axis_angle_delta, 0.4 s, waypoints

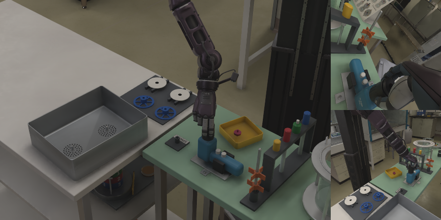R 456 -228 123, 0 1 -100, 98 17 0, 29, tips 13 18 104, 20 59 105, 4 60 105, -8 35 48, -18 34 44. Base. Camera 1679 63 1164, -75 -26 -61, -32 95 -1

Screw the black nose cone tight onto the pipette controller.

position: 0.0 -0.2 0.0; rotation: -0.01 0.00 -1.00 53.9; gripper: 1.4; thumb: 0.2 2.2 -0.7; index: -0.2 -1.1 -0.3; middle: 0.1 -1.0 -0.4; ring: 0.0 0.0 0.0; little: 0.0 0.0 0.0
base: 0.0 0.0 0.0
